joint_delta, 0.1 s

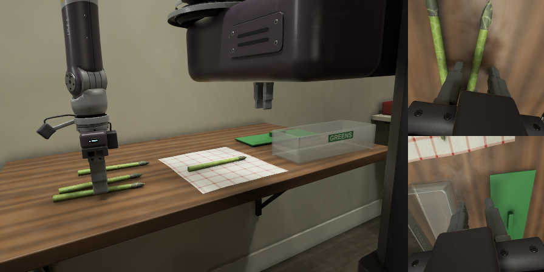R joints 1 36 19 105 0 19 -92, 432 -195 150, 1 0 -100, 100 0 1, 30. L joints 24 45 40 90 1 5 -123, 363 324 26, 0 0 -100, -99 14 0, 42. Torso joints 864. Base. Camera -251 383 250, 86 -45 -22, -47 -88 -4

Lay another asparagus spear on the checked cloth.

L499515501488499496497500 B500500500
